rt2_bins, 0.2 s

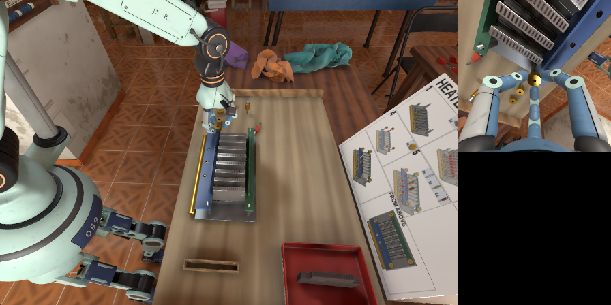R 410 246 93, 0 0 -100, -100 -5 0, 26, tips 0 -21 146, 18 11 147, -18 10 146. Base. Camera 488 -250 566, -6 63 -77, 100 5 -3

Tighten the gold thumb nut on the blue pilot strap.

0 128 128 128 128 128 128 218 128 131 129 124 126 128 130 127 129 128 128 128
